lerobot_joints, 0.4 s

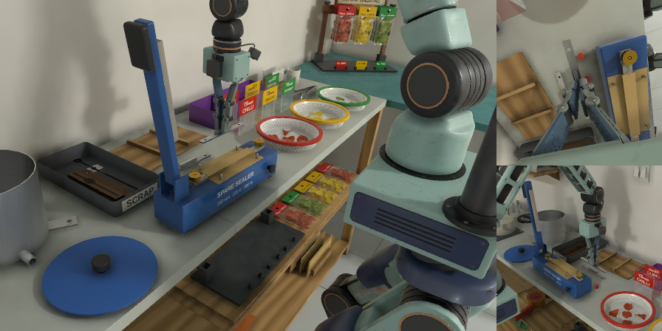R joints 20 31 22 109 -16 43 -76, 498 -23 895, 0 0 -100, -100 5 0, 5. Torso joints 344. Base. Camera -65 735 1307, 47 -74 -49, -82 -57 7
{"j1.pos": 20.1, "j2.pos": 31.5, "j3.pos": 21.6, "j4.pos": 108.6, "j5.pos": -16.3, "j6.pos": 42.6, "j7.pos": -76.4, "grip.pos": 4, "t1.pos": 343.9, "forward.pos": 0.0, "left.pos": 0.0, "turn_left.pos": 0.0}

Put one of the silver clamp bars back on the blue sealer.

{"j1.pos": 16.9, "j2.pos": 22.3, "j3.pos": 23.9, "j4.pos": 121.5, "j5.pos": -14.0, "j6.pos": 38.8, "j7.pos": -70.6, "grip.pos": 0, "t1.pos": 343.9, "forward.pos": -0.1, "left.pos": -0.1, "turn_left.pos": 0.0}
